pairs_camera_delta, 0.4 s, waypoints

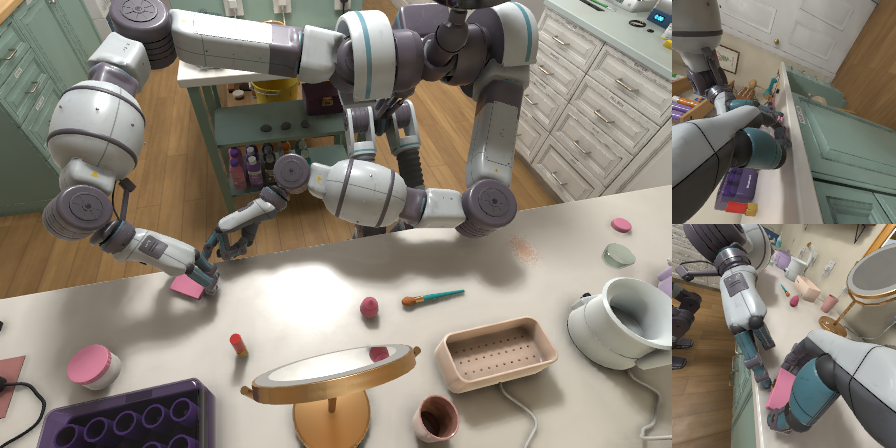R -319 115 754, 2 54 84, 94 27 -20, 71, tips 21 13 153, 30 103 155, 6 104 155. L -229 100 794, -7 98 20, 94 0 35, 0, tips 44 -96 117, 40 -136 150, 7 -50 80. Camera 1489, 3 -63 -77

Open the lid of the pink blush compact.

R: position x=+0 y=+0 z=+0 grip=-14 thumb thumb_x=+0 thumb_y=+10 thumb_z=+0 index index_x=+0 index_y=-7 index_z=+0 middle middle_x=+0 middle_y=-3 middle_z=+0 | L: position x=-3 y=+4 z=-3 rotation rx=+0.0 ry=+0.0 rz=+0.1 thumb thumb_x=+0 thumb_y=+0 thumb_z=+0 index index_x=+0 index_y=+0 index_z=-1 middle middle_x=+0 middle_y=+0 middle_z=+0
